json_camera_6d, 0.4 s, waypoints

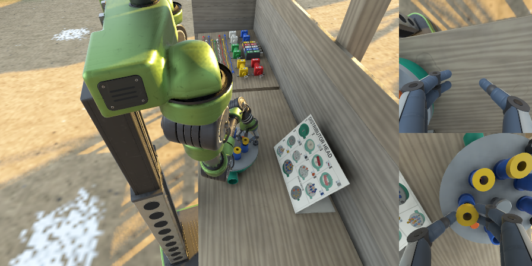R 250 38 1170, 4 69 73, -97 -14 19, 29, tips 0 -22 143, 12 24 146, -12 24 146. L 95 -159 1423, 7 70 71, 23 -71 67, 50, tips 0 34 146, 12 -33 146, -12 -33 147. Base. Camera 1888, -7 -69 -72
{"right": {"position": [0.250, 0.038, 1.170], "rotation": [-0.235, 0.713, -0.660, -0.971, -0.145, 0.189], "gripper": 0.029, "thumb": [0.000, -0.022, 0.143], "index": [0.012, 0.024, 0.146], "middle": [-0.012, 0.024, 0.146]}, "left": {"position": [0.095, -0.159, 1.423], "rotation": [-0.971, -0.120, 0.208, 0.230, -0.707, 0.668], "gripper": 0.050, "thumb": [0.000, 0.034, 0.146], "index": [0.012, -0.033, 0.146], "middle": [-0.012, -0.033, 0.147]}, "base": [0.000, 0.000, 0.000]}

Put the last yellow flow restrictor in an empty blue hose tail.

{"right": {"position": [0.249, 0.039, 1.173], "rotation": [-0.233, 0.717, -0.657, -0.972, -0.151, 0.181], "gripper": 0.014, "thumb": [0.000, 0.012, 0.125], "index": [0.012, -0.008, 0.132], "middle": [-0.012, -0.009, 0.131]}, "left": {"position": [0.095, -0.158, 1.423], "rotation": [-0.971, -0.120, 0.208, 0.230, -0.708, 0.667], "gripper": 0.051, "thumb": [0.000, 0.034, 0.146], "index": [0.012, -0.033, 0.147], "middle": [-0.012, -0.033, 0.147]}, "base": [0.000, 0.000, 0.000]}
